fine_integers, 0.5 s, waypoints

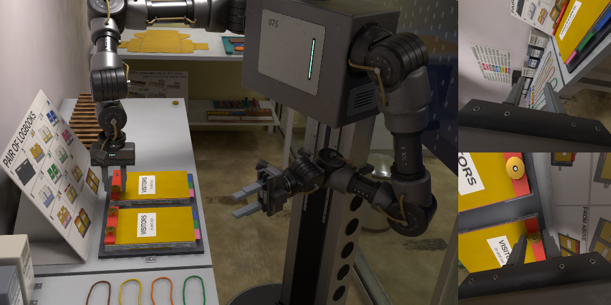R 513 -224 902, 0 0 -100, 86 -51 0, 33. L 366 113 969, 99 -6 -10, -10 1 -100, 40. Base. Camera 1024 861 1616, -57 -68 -46, -78 62 5
51252,-22371,90155,27257,15577,14,3322,36580,11291,96870,-12472,13305,-12021,3988,0,0,0

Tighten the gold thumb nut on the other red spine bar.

51282,-22327,90177,14931,27617,51,3322,36571,11275,96865,-12468,13282,-12024,3989,12,-5,-2
